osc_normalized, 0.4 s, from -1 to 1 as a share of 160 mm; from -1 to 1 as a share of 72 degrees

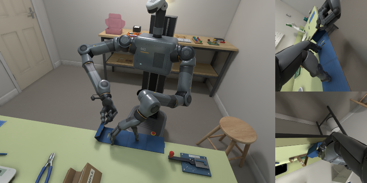R 608 -103 46, 97 22 1, -15 69 -71, 0, tips 15 39 122, 24 51 124, 6 45 64, -14 43 56. L 640 32 18, 33 10 -94, -40 91 -4, 96, tips 17 11 122, 29 -107 123, 6 -107 125, -18 -107 121. Base. Camera 1011 192 606, -77 -24 -59, -34 94 6

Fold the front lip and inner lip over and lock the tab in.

[-0.016, 0.056, -0.041, -0.382, -0.085, -0.005, 0.99, 0.008, -0.001, 0.001, 0.000, 0.000, 0.000, 0.000, 0.000, 0.000, 0.000, 0.000, 0.000, 0.000, 0.000, 0.000, 0.000, 0.000, 0.000, -1.00, 0.000, 0.000, 0.000, 0.000, 0.000, 0.000, 0.000, 0.000, 0.000, 0.000, 0.000, 0.000, 0.000, 0.000, 0.000]
